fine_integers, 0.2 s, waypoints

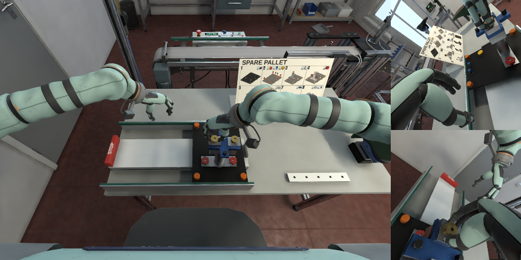R 366 -62 250, 0 -1 -100, 34 94 -1, 17, tips 13 25 104, 21 55 105, 5 54 105. L 462 121 250, 0 0 -100, -50 87 0, 46, tips 13 -10 105, 20 -68 106, 5 -69 105. Base. Head 0 54. Camera 76 0 719, 57 0 -82, 0 -100 0
36623,-6234,24987,5480,30929,-204,1669,1253,2516,10444,2055,5475,10549,540,5414,10532,46167,12087,24973,8106,-30341,9,4617,1314,-981,10476,1999,-6836,10581,510,-6880,10521,0,0,0,10,9481

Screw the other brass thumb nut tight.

36544,-6212,24947,12537,28768,-50,181,1477,4037,9972,1906,4685,10333,499,4620,10203,46142,12075,24965,8107,-30339,0,4625,1301,-986,10479,1998,-6855,10582,507,-6893,10522,3,-5,-2,14,9480
